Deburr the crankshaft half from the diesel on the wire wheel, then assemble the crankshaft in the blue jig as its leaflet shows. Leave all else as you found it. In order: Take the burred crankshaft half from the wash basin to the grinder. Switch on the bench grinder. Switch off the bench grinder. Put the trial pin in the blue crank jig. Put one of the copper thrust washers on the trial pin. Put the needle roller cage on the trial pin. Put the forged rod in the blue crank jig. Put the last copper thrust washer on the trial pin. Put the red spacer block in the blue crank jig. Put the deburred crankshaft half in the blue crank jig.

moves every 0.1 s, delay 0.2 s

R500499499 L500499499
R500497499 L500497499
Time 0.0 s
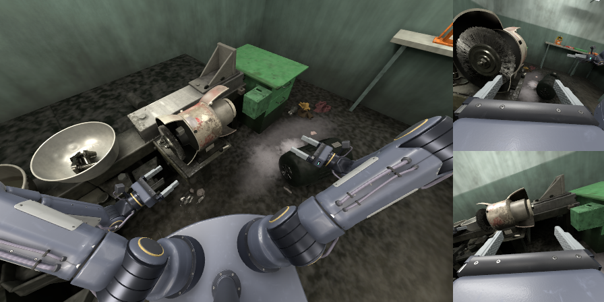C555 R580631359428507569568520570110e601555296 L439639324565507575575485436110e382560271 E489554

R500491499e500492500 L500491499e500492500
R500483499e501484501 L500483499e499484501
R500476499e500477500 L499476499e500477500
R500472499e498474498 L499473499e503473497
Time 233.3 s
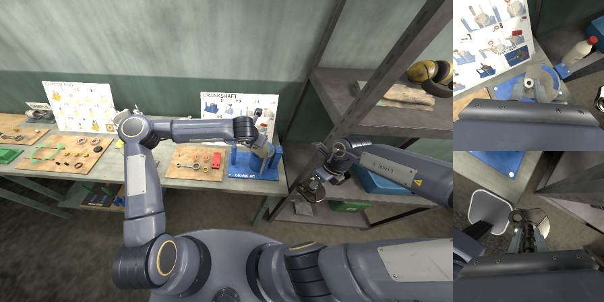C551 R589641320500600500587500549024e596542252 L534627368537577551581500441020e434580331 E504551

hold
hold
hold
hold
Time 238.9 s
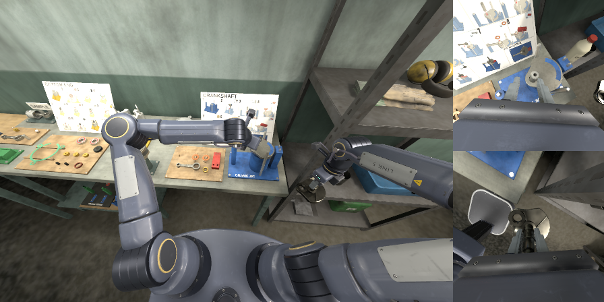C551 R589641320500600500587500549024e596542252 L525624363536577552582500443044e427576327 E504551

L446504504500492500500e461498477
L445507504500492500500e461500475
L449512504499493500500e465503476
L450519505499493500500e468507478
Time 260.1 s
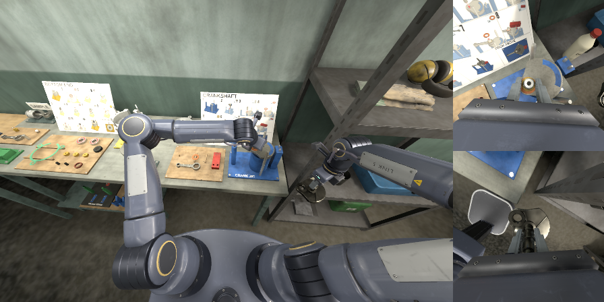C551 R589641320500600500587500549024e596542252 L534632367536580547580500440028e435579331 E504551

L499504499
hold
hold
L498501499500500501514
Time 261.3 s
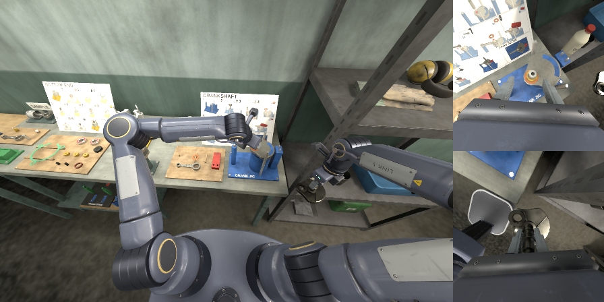C551 R589641320500600500587500549024e597542252 L526624363538581544575501434060e428576328 E504551

L463502496498518504500e465518491
L463502496499518504500
L464503496499518504500
L462504496498518504500
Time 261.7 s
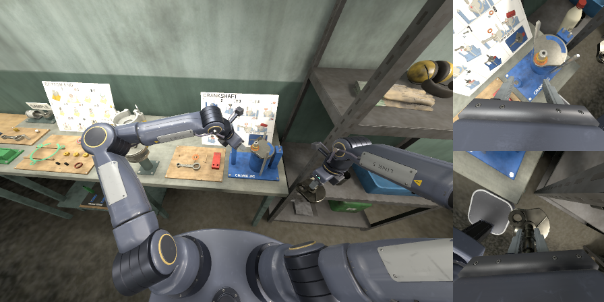C551 R589641320500600500587500549024e597542252 L512625361543584532556503417060e412581323 E504551

L460507496498518504500
L456511497498518504500
L454516498498518504500e474526487
L451521500498517504500e475528486
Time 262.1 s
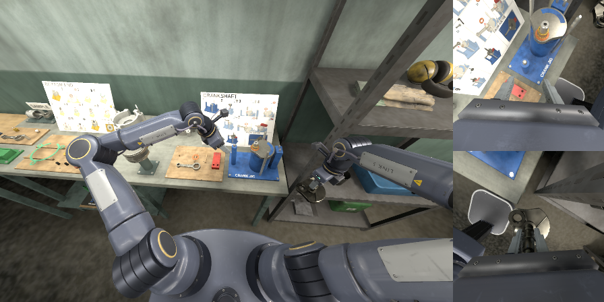C551 R589641320500600500587500549024e597542252 L496627360545587519533503406060e400588318 E504551

L453524501499515503500e478527486
L454527501499513503500
L454529501499512503500
L455530501499511503500
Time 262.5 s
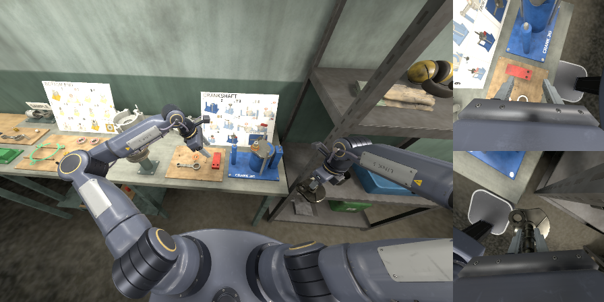C551 R589641320500600500587500549024e597542252 L479635360544589507513502401060e390598312 E504551

L458531502499511502500
L470532501500508502500
L483531500500505501500
L494528499500502501500e499518500
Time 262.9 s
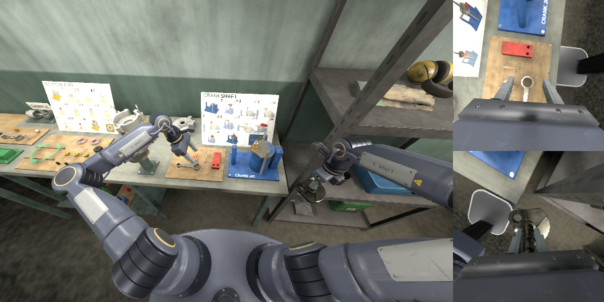C551 R589641320500600500587500549024e597542252 L459649361542591498495500400060e383607305 E504551

L499522500
L501513499
hold
hold
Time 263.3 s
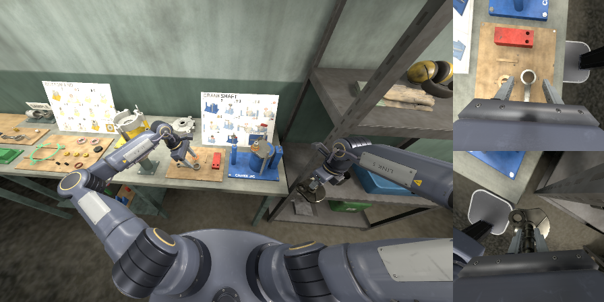C551 R589641320500600500587500549024e597542252 L457660361541591497492500400060e382614304 E504551

hold
hold
hold
L500499499
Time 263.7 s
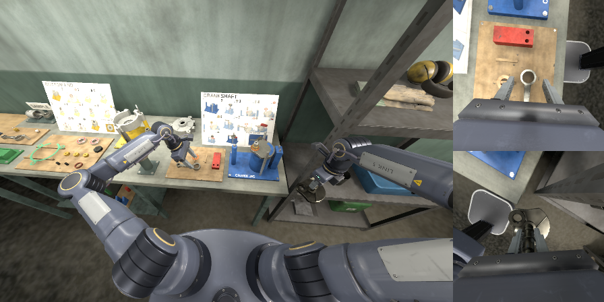C551 R589641320500600500587500549024e597542252 L457660361541591497492500400060e382614304 E504551

L501499499
hold
hold
hold
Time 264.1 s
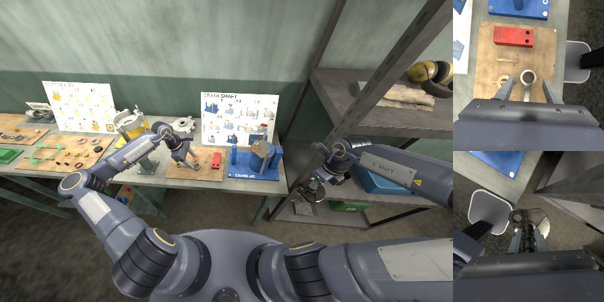C551 R589641320500600500587500549024e597542252 L457660361541591497492500400060e382614304 E504551

L503508499
L506516499
L507520498
L506517498
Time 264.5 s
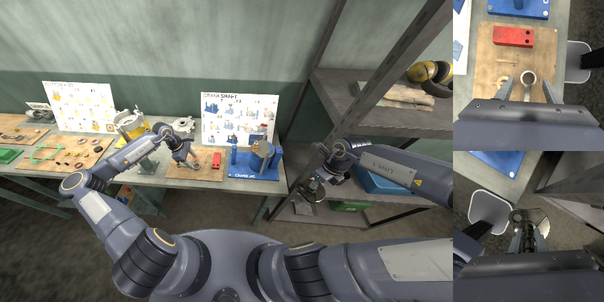C551 R589641320500600500587500549024e597542252 L458663361541591497492500400060e382615304 E504551

L504515498
L503512499
L502507499
hold
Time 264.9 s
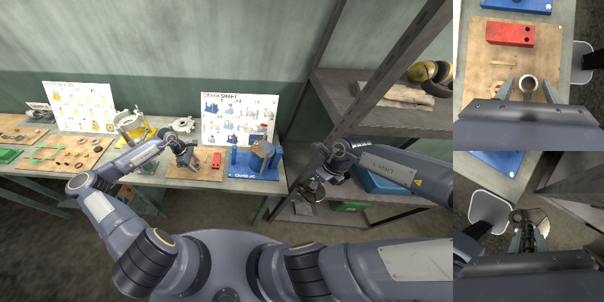C551 R589641320500600500587500549024e597542252 L460670361541591497492500400060e383618305 E504551

hold
L499499499500500500469
hold
hold
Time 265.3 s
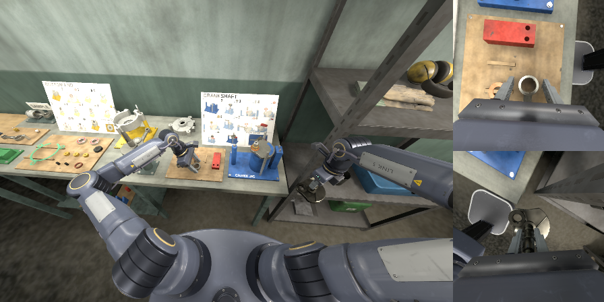C551 R589641320500600500587500549024e597542252 L461671361541591497492500400060e383619305 E504551

L500499499
hold
hold
hold
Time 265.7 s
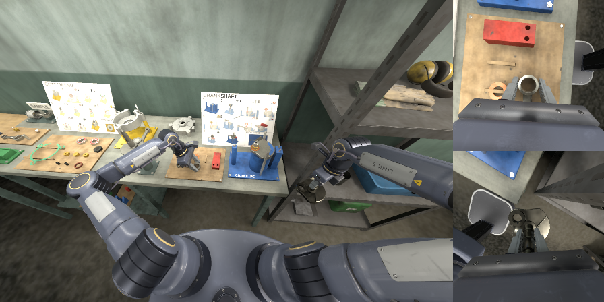C551 R589641320500600500587500549024e597542252 L461671361541591497492500400042e383619305 E504551

hold
L501487498500501500500
L502474498
L507462500e504481507
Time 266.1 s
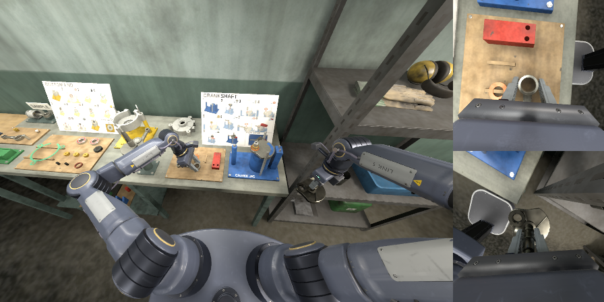C551 R589641320500600500587500549024e597542252 L461671361540591497492500400041e383619305 E504551

L513456501e509481512
Re501501501 L519451502
L523449503
L525448503
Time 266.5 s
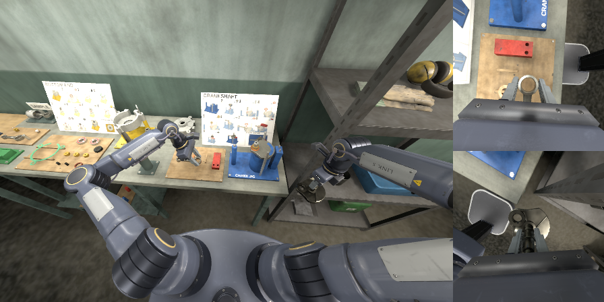C551 R589641320500600500587500549024e597542252 L464658361541591496491500400041e385613308 E504551

L525447503
L529452503
L534456503
L541463502
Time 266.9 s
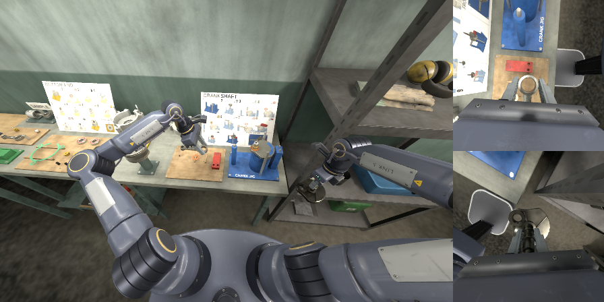C551 R589641320500600500587500549024e597542252 L475634363540591496491500400041e392601314 E504551

L547469502
L552480501e542488523
L555487500e544493522
L556493500e545495520
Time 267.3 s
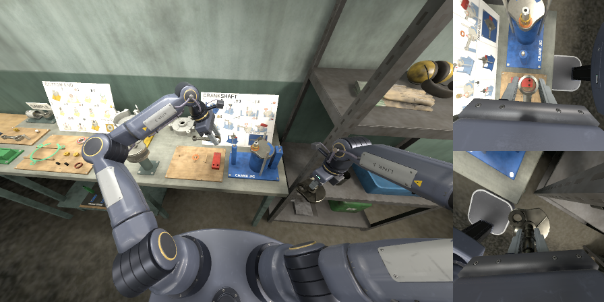C551 R589641320500600500587500549024e597542252 L490622364540591496491500400041e405591323 E504551

L556495500e547495518
L556496500e549496515
L555497499
L547501499501499500500
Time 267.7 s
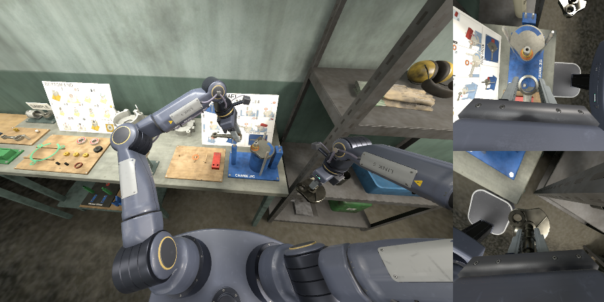C551 R589641320500600500587500549024e597542252 L516618365540591496491499400041e424588331 E504551

L538506499
L521513500
L507516500
L498510499
